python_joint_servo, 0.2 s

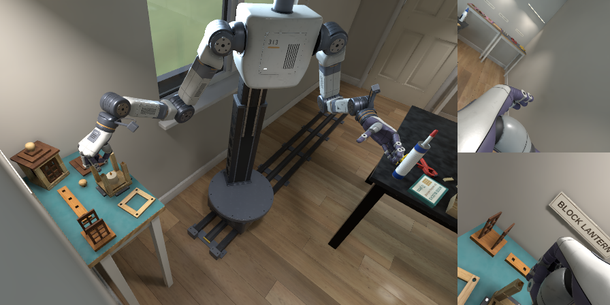R joints -5 24 57 105 21 -78 -2, 336 -676 154, 8 -9 -99, 69 -72 12, 0, tips 23 46 82, 17 51 125, 6 44 76, -10 40 67, -22 38 63. L joints -7 23 -1 134 11 -40 99, 528 206 319, 69 -71 -13, -72 -69 -1, 96, tips 15 12 123, 21 -106 124, 4 -106 125, -13 -107 122, -28 -104 102. Torso joints 803. Base. Camera 971 -423 815, -68 21 -70, 22 97 8
right.servo_j([-0.085, 0.426, 1.003, 1.841, 0.375, -1.367, -0.030])
right.gripper.move(0.000)
right.move_thumb(0.023, 0.046, 0.082)
right.move_index(0.017, 0.051, 0.125)
right.move_middle(0.006, 0.044, 0.076)
right.move_ring(-0.010, 0.040, 0.067)
right.move_little(-0.022, 0.038, 0.063)
left.servo_j([-0.119, 0.399, -0.010, 2.339, 0.192, -0.703, 1.721])
left.gripper.move(0.096)
left.move_thumb(0.015, 0.012, 0.123)
left.move_index(0.021, -0.106, 0.124)
left.move_middle(0.004, -0.106, 0.125)
left.move_ring(-0.013, -0.107, 0.122)
left.move_little(-0.028, -0.104, 0.102)
torso.move(0.803)
base.move(0.000, 0.000, 0.000)

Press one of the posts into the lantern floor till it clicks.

right.servo_j([-0.088, 0.411, 1.004, 1.826, 0.379, -1.339, -0.037])
right.move_thumb(0.021, 0.044, 0.081)
right.move_index(0.017, 0.049, 0.125)
right.move_middle(0.007, 0.043, 0.075)
right.move_little(-0.022, 0.038, 0.060)
